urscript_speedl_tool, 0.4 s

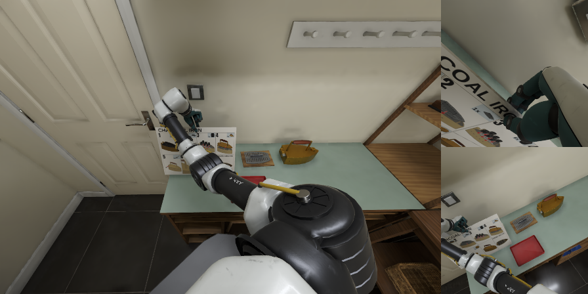R -128 486 600, 30 94 -16, 3 16 99, 0, tips 15 39 124, 23 51 125, 6 53 125, -10 43 56, -22 42 51. Base. Camera 761, 0 72 70, 100 0 0

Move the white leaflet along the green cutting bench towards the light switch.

speedl(in_tool([0.006, 0.025, 0.002, 0.00, 0.00, 0.00]), a=5)
rq_move(255)
set_thumb([0.000, 0.000, 0.000])
set_index([0.000, 0.000, 0.000])
set_middle([0.000, 0.000, 0.000])
set_ring([0.000, 0.000, 0.000])
set_little([0.000, 0.000, 0.000])
set_base([0.000, 0.000, 0.000])
